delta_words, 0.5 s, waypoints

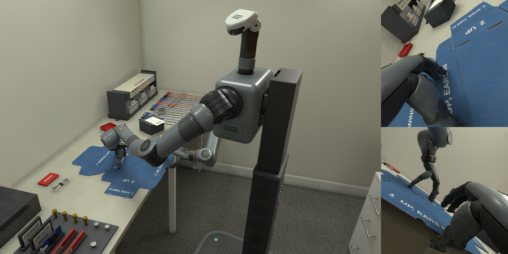R -107 842 1288, -68 70 21, -67 -71 21, 62, tips 17 7 124, 27 86 125, 6 86 125, -16 87 121. L -351 849 1298, -2 100 4, 2 4 -100, 96, tips 18 12 122, 29 -103 125, 6 -102 125, -18 -103 121. Base. Camera 865, 1 45 90, 100 -2 0

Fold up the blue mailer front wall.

R left 28 up 42 away 10 tipnear 3 tipright 7t501500500i500500500m500500500r500500500 L right 1 down 19 near 5 tipnear 2 tipright 1 close 14t497493501i500500500m500503502r500500500 B500500500
